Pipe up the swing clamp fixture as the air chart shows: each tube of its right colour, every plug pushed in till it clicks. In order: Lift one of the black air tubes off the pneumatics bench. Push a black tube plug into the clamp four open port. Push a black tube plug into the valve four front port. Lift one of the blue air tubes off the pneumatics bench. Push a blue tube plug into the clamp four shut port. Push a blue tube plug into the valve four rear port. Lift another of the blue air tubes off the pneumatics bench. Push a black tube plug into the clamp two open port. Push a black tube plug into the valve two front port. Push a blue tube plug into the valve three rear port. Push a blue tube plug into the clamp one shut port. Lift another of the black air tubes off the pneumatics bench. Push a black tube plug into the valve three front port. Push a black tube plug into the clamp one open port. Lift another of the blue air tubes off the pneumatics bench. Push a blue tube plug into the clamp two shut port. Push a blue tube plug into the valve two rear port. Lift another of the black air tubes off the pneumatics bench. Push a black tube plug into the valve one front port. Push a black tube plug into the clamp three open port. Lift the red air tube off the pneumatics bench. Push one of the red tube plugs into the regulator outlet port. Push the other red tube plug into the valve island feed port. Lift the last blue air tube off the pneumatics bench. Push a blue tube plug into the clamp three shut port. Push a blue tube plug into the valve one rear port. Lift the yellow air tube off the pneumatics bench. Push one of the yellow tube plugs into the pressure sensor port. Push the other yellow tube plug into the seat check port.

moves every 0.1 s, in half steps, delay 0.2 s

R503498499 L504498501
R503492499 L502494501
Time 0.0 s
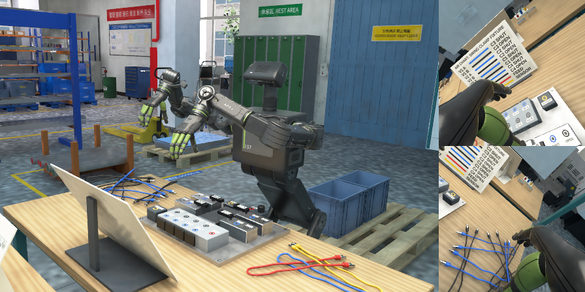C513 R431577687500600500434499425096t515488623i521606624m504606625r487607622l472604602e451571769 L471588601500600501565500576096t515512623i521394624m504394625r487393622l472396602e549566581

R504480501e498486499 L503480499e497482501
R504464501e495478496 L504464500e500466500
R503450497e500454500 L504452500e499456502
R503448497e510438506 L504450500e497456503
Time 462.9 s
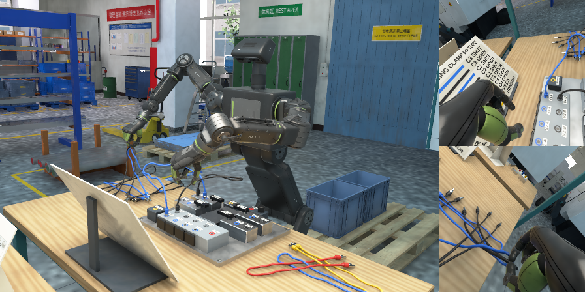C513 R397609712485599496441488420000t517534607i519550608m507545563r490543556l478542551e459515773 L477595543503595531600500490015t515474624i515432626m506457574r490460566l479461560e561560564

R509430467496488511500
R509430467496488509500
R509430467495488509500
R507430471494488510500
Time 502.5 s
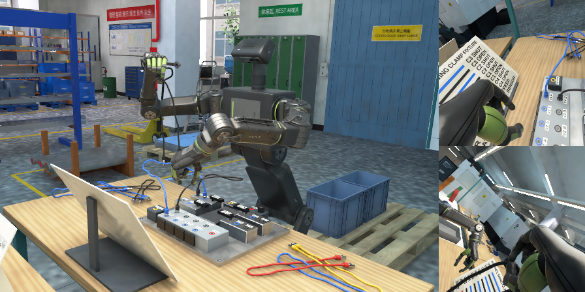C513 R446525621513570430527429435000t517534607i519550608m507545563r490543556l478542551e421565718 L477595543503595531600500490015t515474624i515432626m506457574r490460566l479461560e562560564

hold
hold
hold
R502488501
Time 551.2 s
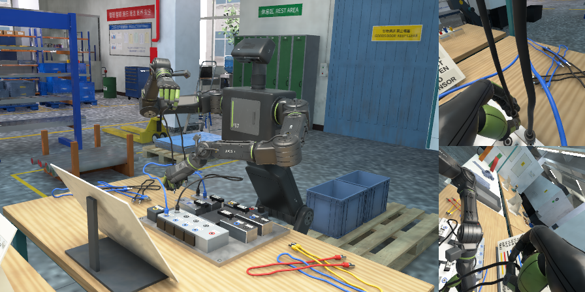C513 R457554617504595468539469413000t517534607i519550608m507545563r490543556l478542551e421562708 L460626619490587547597497525007t515463624i524441625m506441624r490459557l478459551e557576567

R493520506 L517496494492500503500
R493520506 L530496488486500508500
R493518506 L538500485483500511500t502490497
R496518505 L538504485481500510500t502488496i499507497m500504498
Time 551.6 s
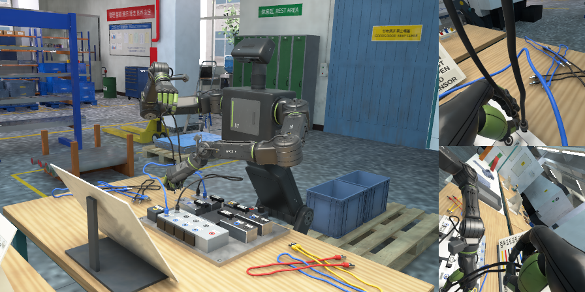C513 R455558619504595468539469413000t517534607i519550608m507545563r490543556l478542551e421565711 L462626618489589544597500525008t515464624i524441625m506441624r490457556l478458550e561576566

R496516505 L528510489486500508500i499508498m500505498e525502497
R494514504 L515516495492502503500t502487496e511504500
R494510504 L505512498496502500500t502486495e504508501
R499506504 Lt502487496i498508497m499505498e500502500
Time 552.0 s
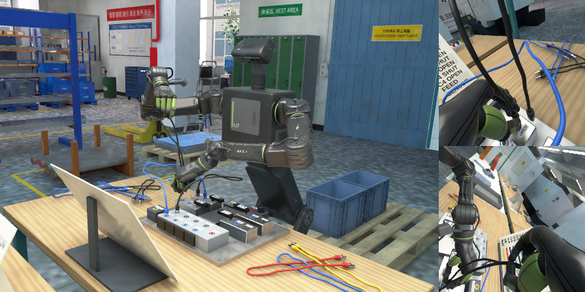C513 R453563619504595468539469413000t517534607i519550608m507545563r490543556l478542551e421568713 L468628614483593533597509524007t515464624i524442625m507442624r490457556l478458550e567577566

R501502503 Lt502489496i498507497
Lt502490497m499504499
Lt502491497i499506498m500503499
hold
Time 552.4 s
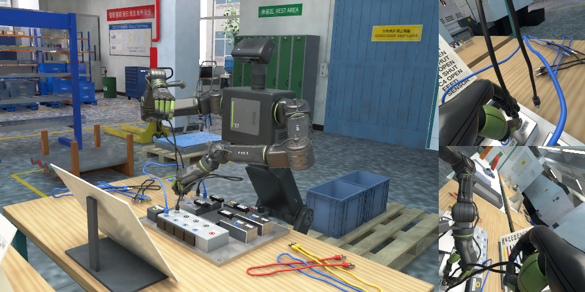C513 R453564620504595468539469413000t517534607i519550608m507545563r490543556l478542551e421568714 L468629614483593533597509524007t515464624i524441625m506442624r490457556l478458550e567578566

hold
hold
hold
hold
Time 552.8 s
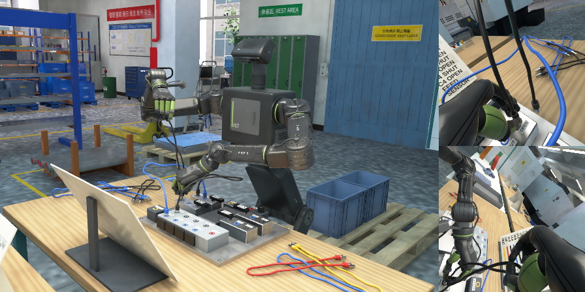C513 R453564620504595468539469413000t517534607i519550608m507545563r490543556l478542551e421568714 L468629614483593533597509524007t515464624i524441625m506442624r490457556l478458550e567577566

hold
hold
hold
hold
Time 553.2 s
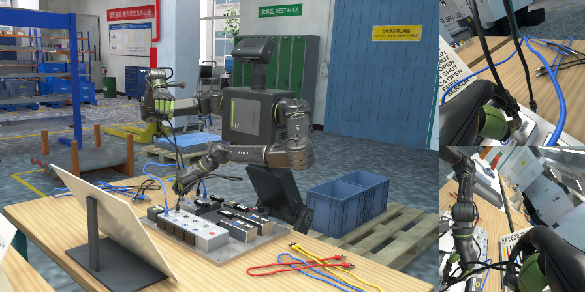C513 R453564620504595468539469413000t517534607i519550608m507545563r490543556l478542551e421568714 L468629614483593533597509524007t515464624i524441625m506442624r490457556l478458550e567577566

hold
hold
hold
hold
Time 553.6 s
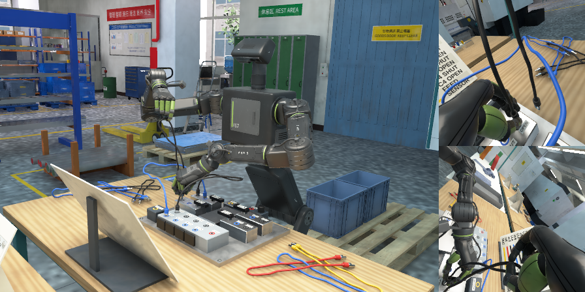C513 R453564620504595468539469413000t517534607i519550608m507545563r490543556l478542551e421568714 L468629614483593533597509524007t515464624i524441625m506442624r490457556l478458550e567577566

hold
hold
hold
hold
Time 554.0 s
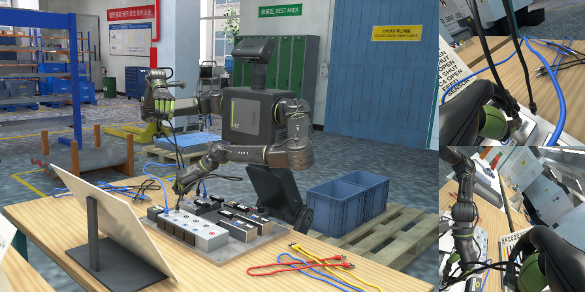C513 R453564620504595468539469413000t517534607i519550608m507545563r490543556l478542551e421568714 L468629614483593533597509524007t515464624i524441625m506442624r490457556l478458550e567577566

hold
hold
hold
hold
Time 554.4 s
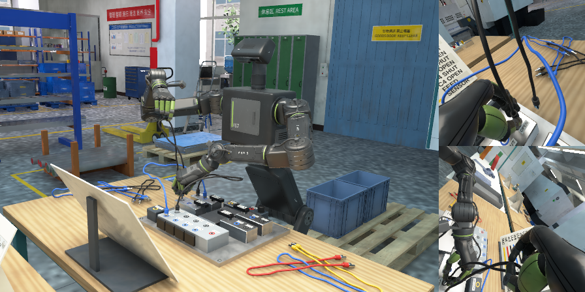C513 R453564620504595468539469413000t517534607i519550608m507545563r490543556l478542551e421568714 L468629614483593533597509524007t515464624i524441625m506442624r490457556l478458550e567577566

hold
hold
hold
hold
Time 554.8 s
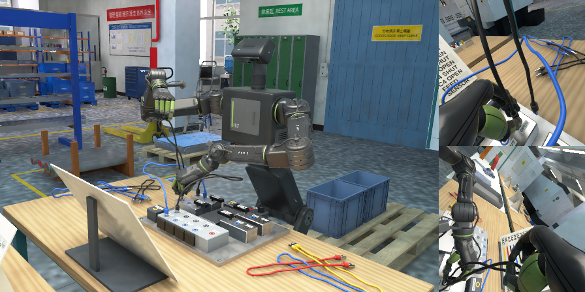C513 R453564620504595468539469413000t517534607i519550608m507545563r490543556l478542551e421568714 L468629614483593533597509524007t515464624i524441625m506442624r490457556l478458550e567577566

hold
hold
hold
hold
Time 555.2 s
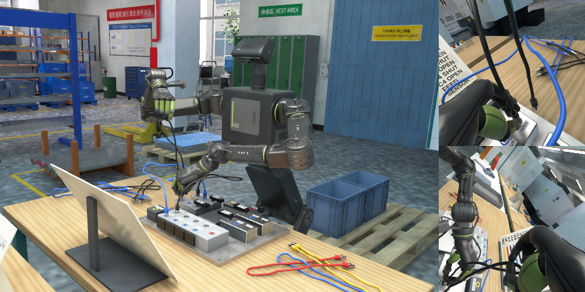C513 R453564620504595468539469413000t517534607i519550608m507545563r490543556l478542551e421568714 L468629614483593533597509524007t515464624i524441625m506442624r490457556l478458550e567577566

hold
hold
hold
hold
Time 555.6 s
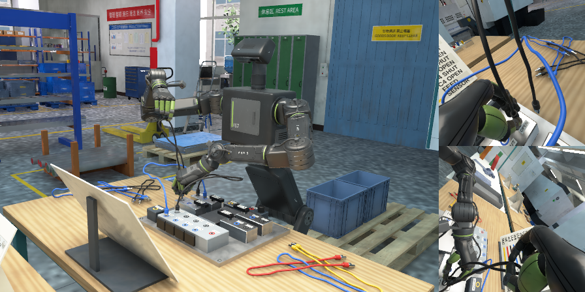C513 R453564620504595468539469413000t517534607i519550608m507545563r490543556l478542551e421568714 L468629614483593533597509524007t515464624i524441625m506442624r490457556l478458550e567577566

hold
hold
hold
hold
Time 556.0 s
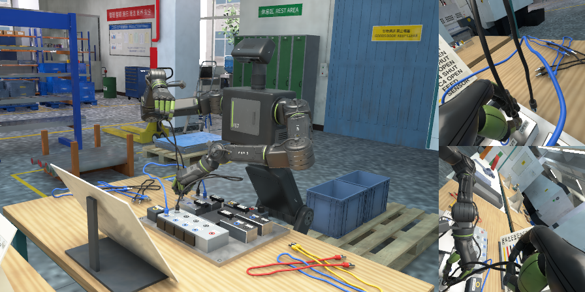C513 R453564620504595468539469413000t517534607i519550608m507545563r490543556l478542551e421568714 L468629614483593533597509524007t515464624i524441625m506442624r490457556l478458550e567577566

hold
hold
hold
hold
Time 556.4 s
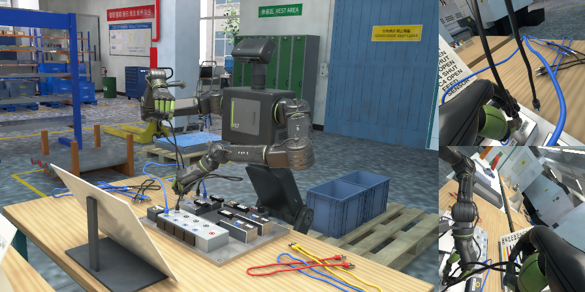C513 R453564620504595468539469413000t517534607i519550608m507545563r490543556l478542551e421568714 L468629614483593533597509524007t515464624i524441625m506442624r490457556l478458550e567577566

hold
hold
hold
hold
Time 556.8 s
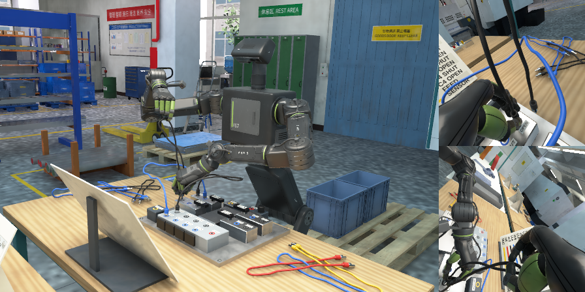C513 R453564620504595468539469413000t517534607i519550608m507545563r490543556l478542551e421568714 L468629614483593533597509524007t515464624i524441625m506442624r490457556l478458550e567577566

hold
hold
hold
hold
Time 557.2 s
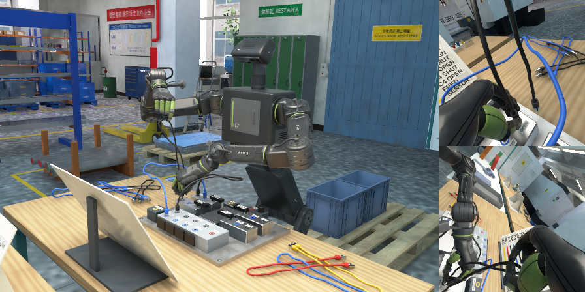C513 R453564620504595468539469413000t517534607i519550608m507545563r490543556l478542551e421568714 L468629614483593533597509524007t515464624i524441625m506442624r490457556l478458550e567577566

hold
hold
hold
hold
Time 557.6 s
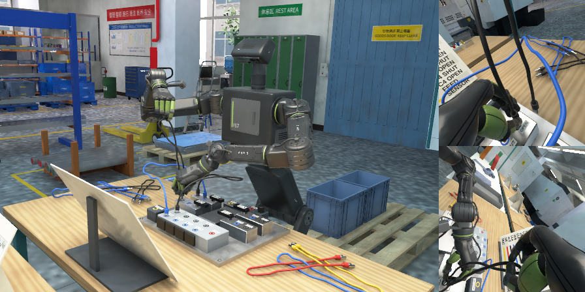C513 R453564620504595468539469413000t517534607i519550608m507545563r490543556l478542551e421568714 L468629614483593533597509524007t515464624i524441625m506442624r490457556l478458550e567577566

hold
hold
hold
hold
